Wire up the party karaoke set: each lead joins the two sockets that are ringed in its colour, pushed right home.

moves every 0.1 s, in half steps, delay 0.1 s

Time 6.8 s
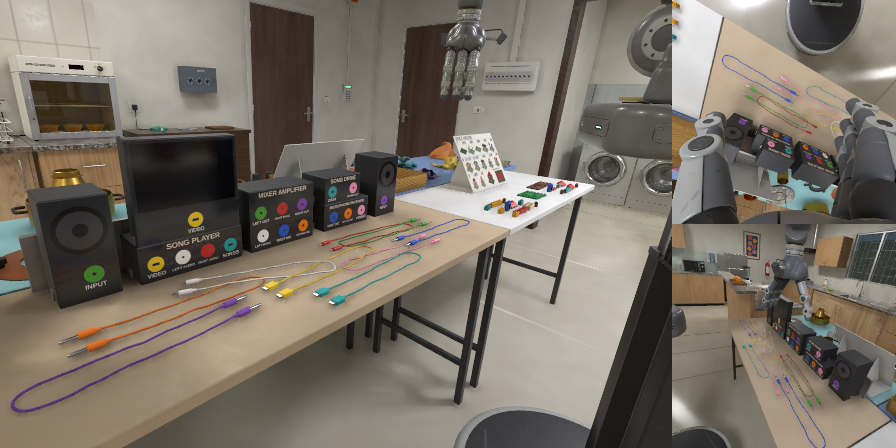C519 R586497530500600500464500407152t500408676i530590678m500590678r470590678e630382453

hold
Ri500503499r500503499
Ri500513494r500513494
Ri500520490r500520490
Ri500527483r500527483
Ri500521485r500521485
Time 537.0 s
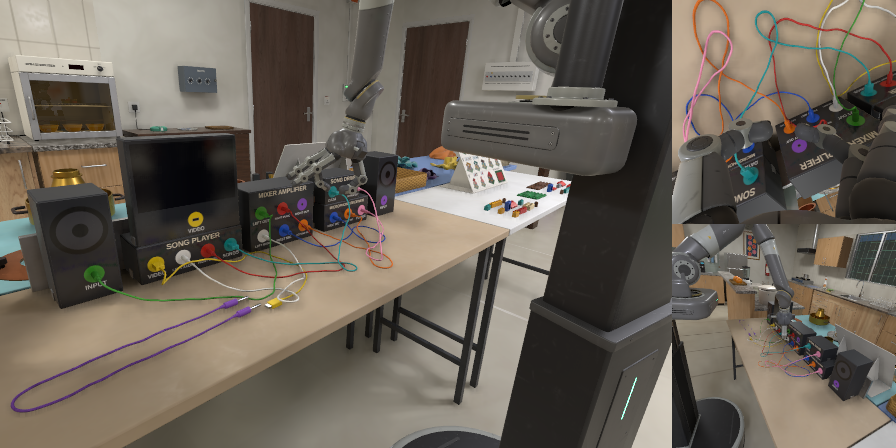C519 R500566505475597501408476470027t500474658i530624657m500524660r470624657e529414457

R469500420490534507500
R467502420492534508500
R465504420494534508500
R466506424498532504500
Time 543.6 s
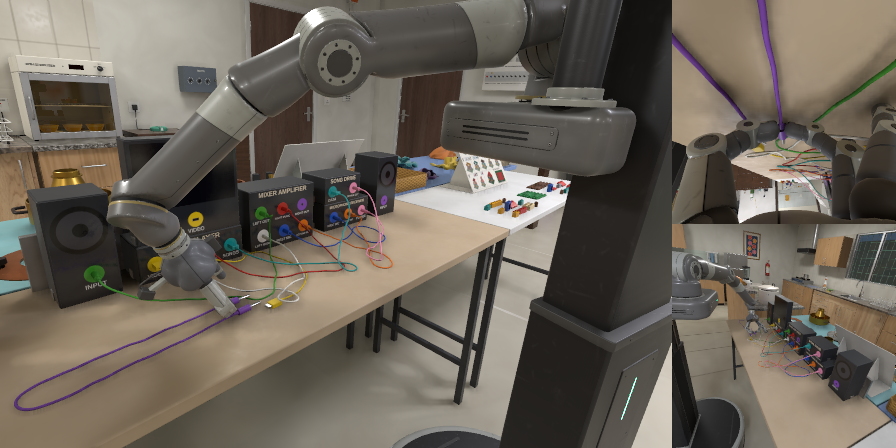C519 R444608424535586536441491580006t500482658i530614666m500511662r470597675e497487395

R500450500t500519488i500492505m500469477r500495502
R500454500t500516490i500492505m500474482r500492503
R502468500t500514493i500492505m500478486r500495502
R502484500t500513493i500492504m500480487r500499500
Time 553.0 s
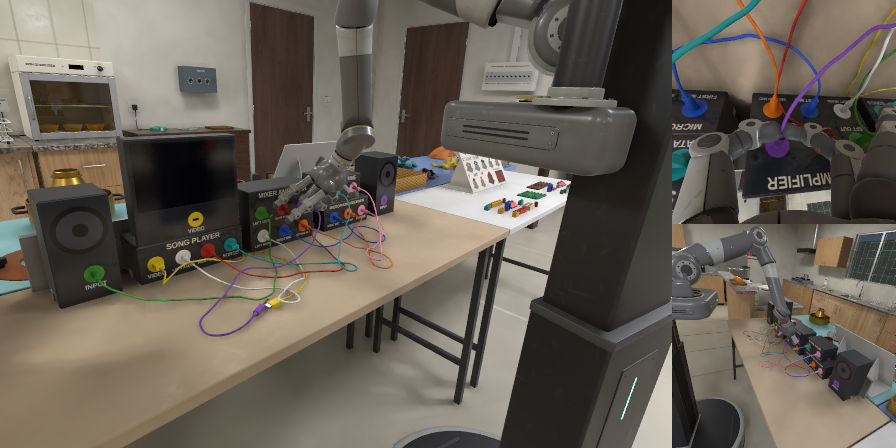C519 R484585520455586524437489423000t500485657i530620661m500508659r470620660e513438457

R496500500t500521486i500492506m500469475r500492506
R494502502i500492506r500492505
R494500504i500492505r500492505
R494500508t500520487i500492505r500492505
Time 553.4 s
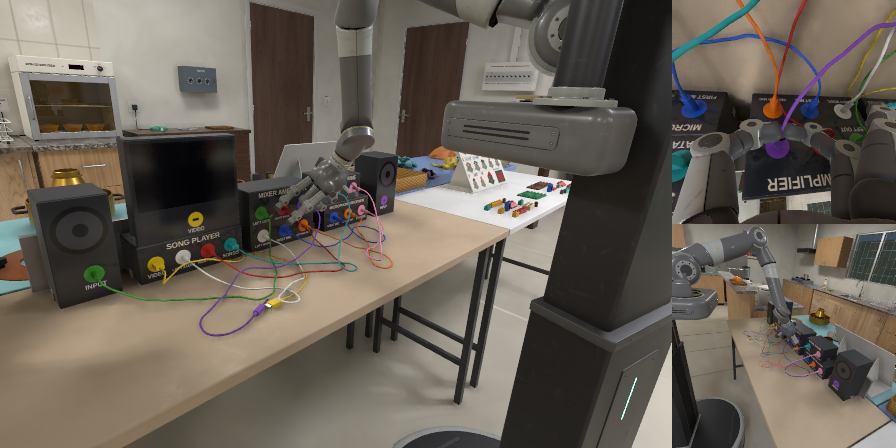C519 R484585520455586524437489423000t500487656i530612667m500508659r470611667e513438457

R493500510
R490502509i500494503m500469476r500493504
R488502507r500493504
R488500507i500496502r500493504
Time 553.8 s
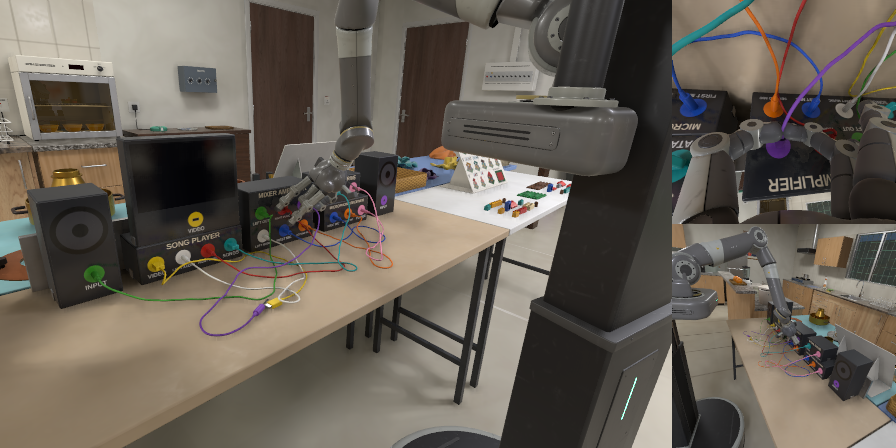C519 R483585521455586525437489423000t500487656i530602673m500508659r470602673e513439458

R488498507i500496502r500494503
R486498509
R489496511
R491496511i500497501
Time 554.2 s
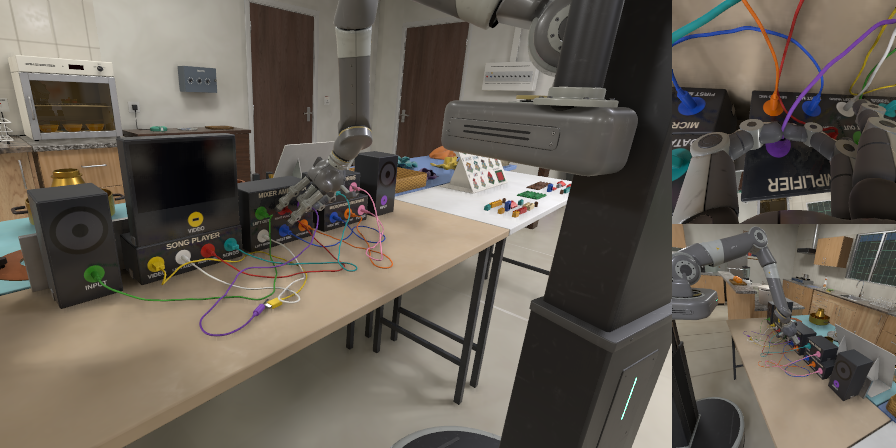C519 R482585522455586525436489424000t500487656i530598675m500508659r470595676e513439458

R489498511
R489500513
R487498511
R485496511
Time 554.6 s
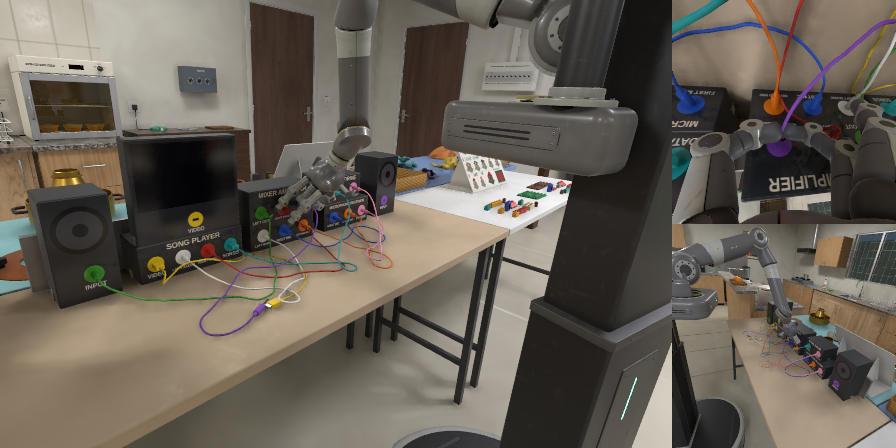C519 R481585523455586525436489424000t500487656i530595676m500508658r470595676e513439459

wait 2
R483494513
R479494515
R477494517
R475494519
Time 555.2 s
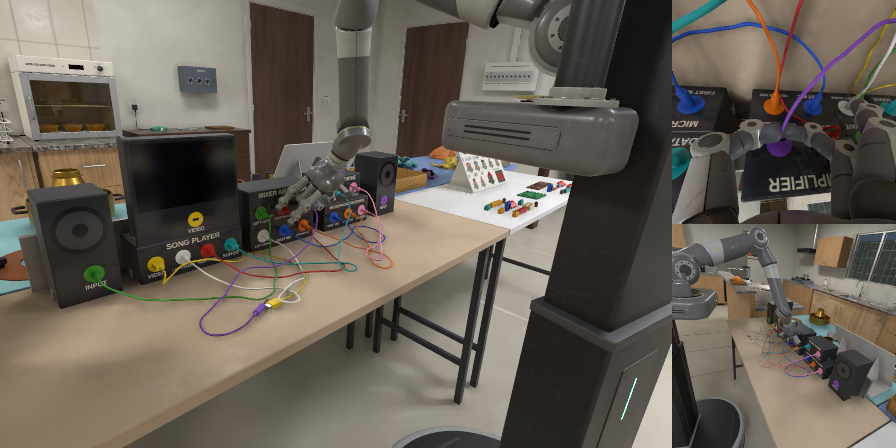C519 R481585523456586525436489424000t500487656i530595676m500508658r470595676e513439459

hold
hold
R483494513e500500498
R488496509
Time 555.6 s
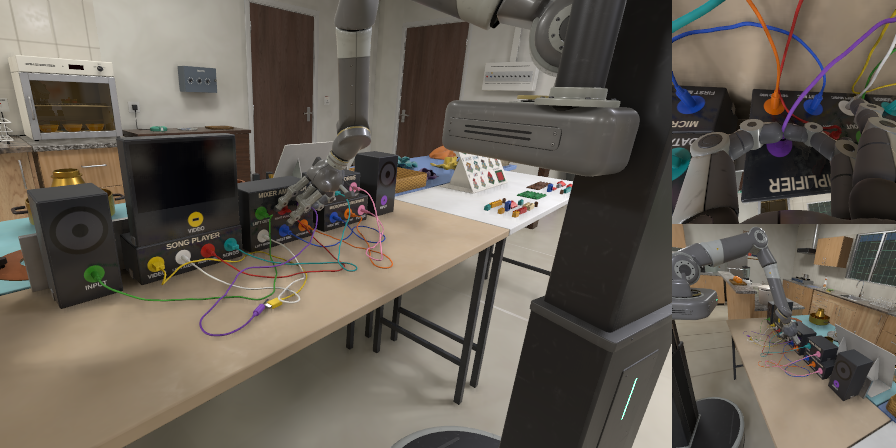C519 R481585523455586525436489424000t500487656i530595676m500508658r470595676e513439459

R494498504
R500500498
R502500498498500498500
R502502498498500498500
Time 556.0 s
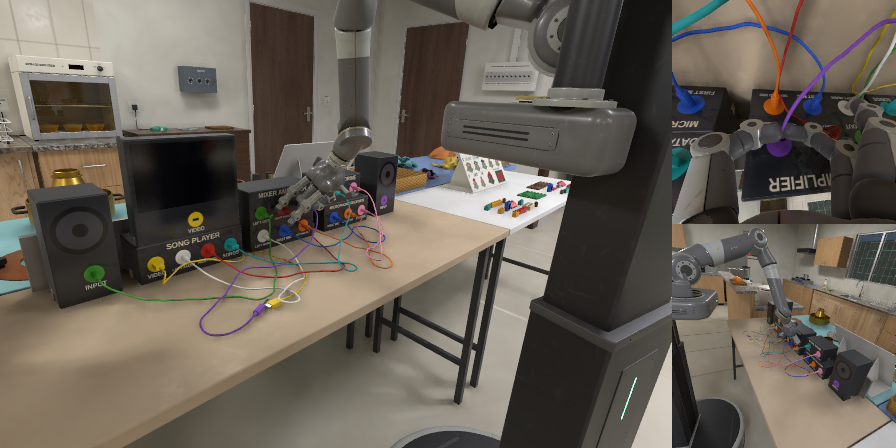C519 R482585522455586525436489424000t500487656i530595676m500508658r470595676e513439458

hold
R502500498
hold
hold
R498498498
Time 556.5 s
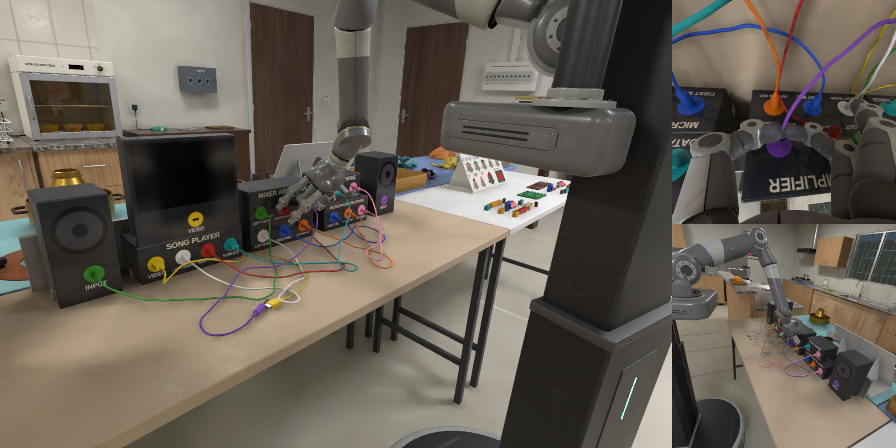C519 R482585522456586524436489424000t500487656i530595676m500508659r470595676e513439458

R494498500502498500500
R492496504
R492496508
R491498511
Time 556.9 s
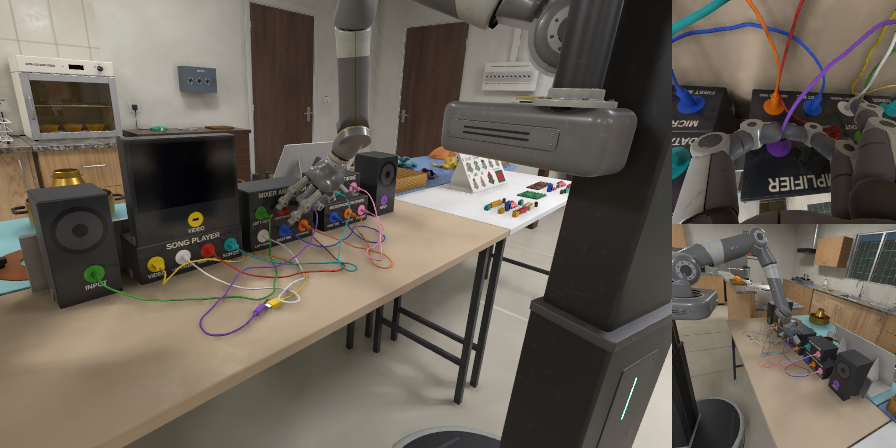C519 R481585522456586525437489423000t500487656i530595676m500508659r470595676e513439458

R487498513
R483498513
R481496513
R477494515
R475492519
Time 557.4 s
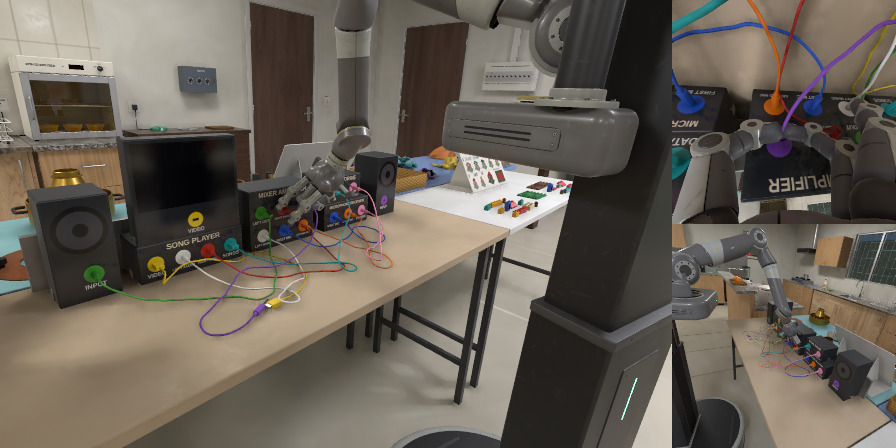C519 R481585523456586525436489424000t500487656i530595676m500508658r470595676e513439458

hold
hold
R483494513
R488496509
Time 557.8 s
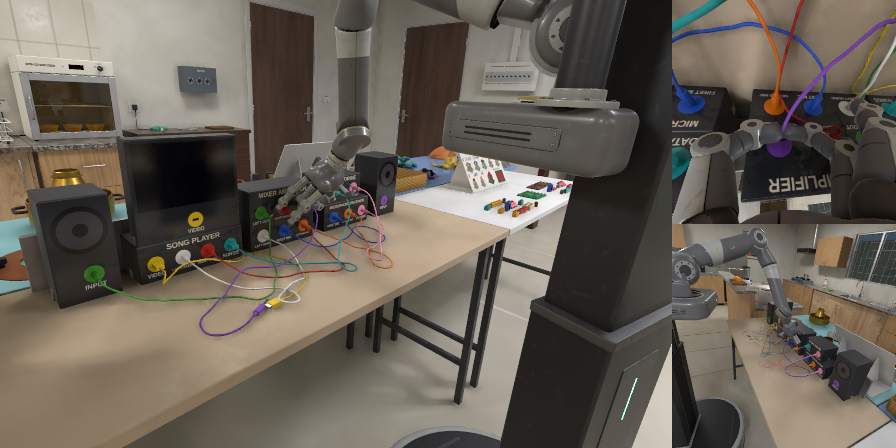C519 R481585523456586525436489424000t500487655i530595676m500508658r470595676e513439458

R494498504
R500500498
R502500498
R502502498498500498500
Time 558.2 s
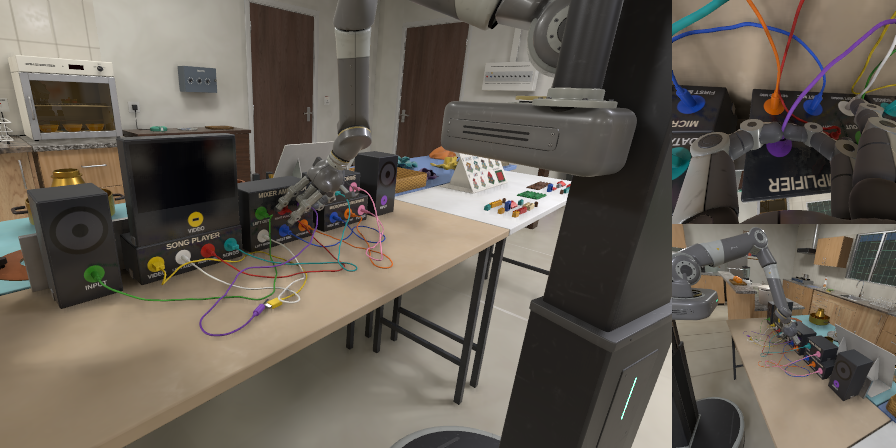C519 R482585522455586525436489424000t500487656i530595676m500508658r470595676e513439458

hold
R502500498
hold
hold
